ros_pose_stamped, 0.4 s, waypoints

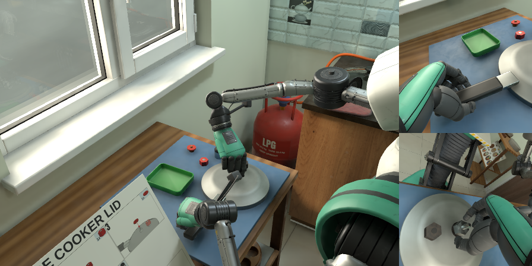R 502 -45 77, 0 -1 -100, -91 42 0, 22, tips 15 21 124, 15 73 126, 7 44 74, -10 40 66, -22 39 60. L 477 145 45, 8 -40 -91, -99 -12 -4, 26, tips 15 -25 124, 22 -66 125, 4 -66 125, -12 -66 122, -28 -65 109. Base. Camera -2 690 819, 54 -62 -56, -76 -64 -3
right_pose: {position: {x: 0.5017, y: -0.0451, z: 0.0772}, orientation: {x: 0.541, y: -0.841, z: 0.004, w: 0.003}}
right_gripper: {position: 0.0224}
right_thumb: {thumb_x: 0.0154, thumb_y: 0.0208, thumb_z: 0.1243}
right_index: {index_x: 0.0152, index_y: 0.0730, index_z: 0.1258}
right_middle: {middle_x: 0.0066, middle_y: 0.0436, middle_z: 0.0736}
right_ring: {ring_x: -0.0099, ring_y: 0.0403, ring_z: 0.0658}
right_little: {little_x: -0.0216, little_y: 0.0389, little_z: 0.0597}
left_pose: {position: {x: 0.4765, y: 0.1453, z: 0.0447}, orientation: {x: 0.729, y: -0.651, z: 0.170, w: 0.126}}
left_gripper: {position: 0.0261}
left_thumb: {thumb_x: 0.0152, thumb_y: -0.0250, thumb_z: 0.1243}
left_index: {index_x: 0.0217, index_y: -0.0660, index_z: 0.1254}
left_middle: {middle_x: 0.0037, middle_y: -0.0662, middle_z: 0.1248}
left_ring: {ring_x: -0.0125, ring_y: -0.0659, ring_z: 0.1215}
left_little: {little_x: -0.0277, little_y: -0.0654, little_z: 0.1088}
base: {forward: 0.0000, left: 0.0000, turn_left: 0.000}

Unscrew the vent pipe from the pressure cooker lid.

right_pose: {position: {x: 0.5008, y: -0.0458, z: 0.0783}, orientation: {x: 0.126, y: -0.992, z: 0.002, w: -0.001}}
right_gripper: {position: 0.0228}
right_thumb: {thumb_x: 0.0159, thumb_y: 0.0203, thumb_z: 0.1243}
right_index: {index_x: 0.0151, index_y: 0.0728, index_z: 0.1258}
right_middle: {middle_x: 0.0066, middle_y: 0.0443, middle_z: 0.0730}
right_ring: {ring_x: -0.0099, ring_y: 0.0398, ring_z: 0.0662}
right_little: {little_x: -0.0214, little_y: 0.0390, little_z: 0.0598}
left_pose: {position: {x: 0.4767, y: 0.1452, z: 0.0445}, orientation: {x: 0.730, y: -0.650, z: 0.170, w: 0.125}}
left_gripper: {position: 0.0111}
left_thumb: {thumb_x: 0.0163, thumb_y: -0.0566, thumb_z: 0.1124}
left_index: {index_x: 0.0212, index_y: -0.0506, index_z: 0.1204}
left_middle: {middle_x: 0.0040, middle_y: -0.0589, middle_z: 0.1220}
left_ring: {ring_x: -0.0118, ring_y: -0.0615, ring_z: 0.1201}
left_little: {little_x: -0.0273, little_y: -0.0631, little_z: 0.1084}
